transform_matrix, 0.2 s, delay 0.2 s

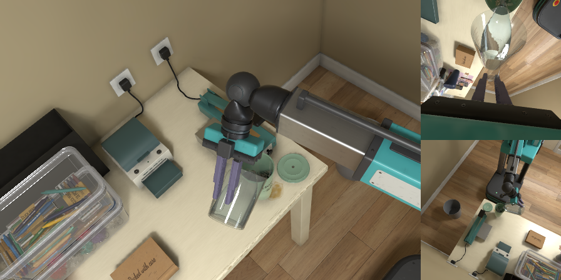R 649 303 1074, -19 58 -80, -95 -31 0, 22. Camera 286 465 1919, 49 -24 -83, -67 -72 -19
matrix: 0.247 -0.951 -0.187 0.649 -0.757 -0.310 0.575 0.303 -0.605 0.000 -0.796 1.074; gripper: 0.022

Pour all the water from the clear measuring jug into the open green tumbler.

matrix: 0.234 -0.951 -0.203 0.652 -0.721 -0.310 0.620 0.295 -0.653 0.002 -0.758 1.082; gripper: 0.000
